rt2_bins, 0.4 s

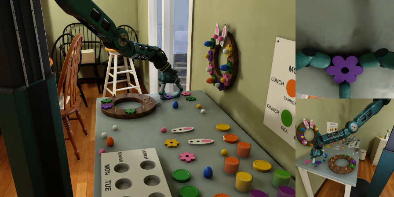R 322 480 -2, 0 0 -100, -95 -30 0, 48, tips 0 -32 137, 28 16 137, -28 16 137. Base. Camera 710 -783 521, -34 86 -37, 93 36 -2

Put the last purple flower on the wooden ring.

0 128 128 128 128 128 128 187 128 131 128 125 126 128 131 126 128 128 128 128
